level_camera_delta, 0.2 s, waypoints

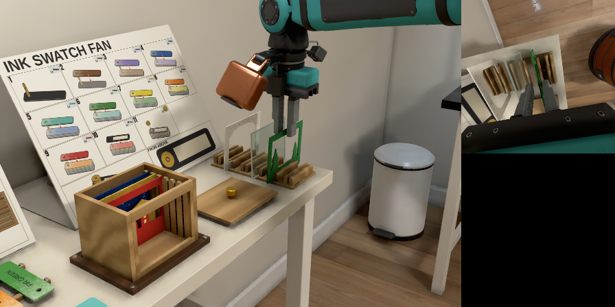R 101 346 959, 0 100 1, 80 0 -60, 18. Camera 1247, 0 38 92, 100 1 0

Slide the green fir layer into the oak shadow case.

R500500500500500500482
